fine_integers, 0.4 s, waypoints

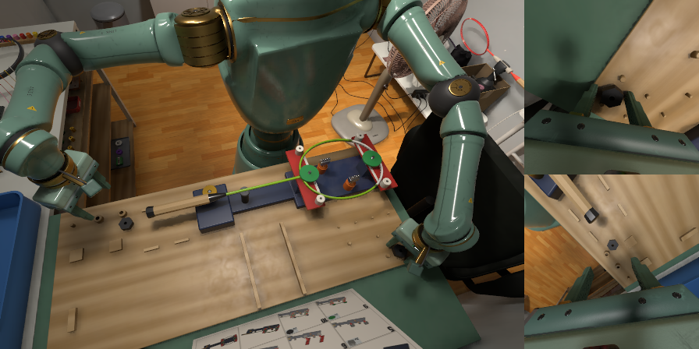R 282 -576 191, 0 1 -100, 84 -54 -1, 68. L 632 109 27, 0 0 -100, -95 -30 0, 49. Base. Camera 631 -325 733, -45 21 -87, 37 93 3
28235,-57629,19114,-27441,-15046,-52,6777,63231,10861,2723,-25322,18541,-21,4932,0,0,0

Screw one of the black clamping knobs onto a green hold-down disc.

28220,-57614,19130,-27439,-15046,-50,6777,63264,10868,2654,-25324,18533,-26,39,0,-9,2
